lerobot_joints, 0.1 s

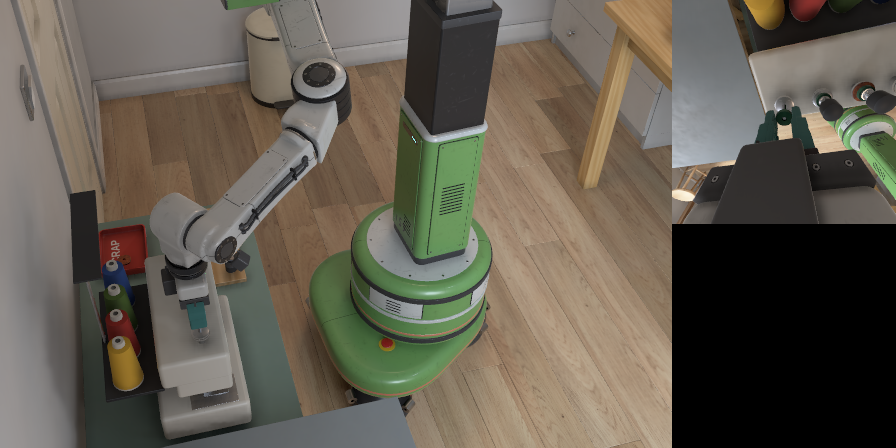R joints -94 79 100 60 -85 -76 37, 624 514 1016, 0 0 -100, -8 -100 0, 23. Torso joints 594. Base. Camera 709 1486 2128, -24 -69 -69, -94 33 0
{"j1.pos": -94.0, "j2.pos": 79.4, "j3.pos": 99.8, "j4.pos": 60.0, "j5.pos": -85.5, "j6.pos": -76.4, "j7.pos": 37.3, "grip.pos": 24, "t1.pos": 594.2, "forward.pos": 0.0, "left.pos": 0.0, "turn_left.pos": 0.0}

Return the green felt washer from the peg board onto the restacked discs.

{"j1.pos": -93.7, "j2.pos": 78.0, "j3.pos": 100.1, "j4.pos": 58.9, "j5.pos": -84.6, "j6.pos": -75.4, "j7.pos": 37.7, "grip.pos": 18, "t1.pos": 594.2, "forward.pos": 0.0, "left.pos": 0.0, "turn_left.pos": 0.0}
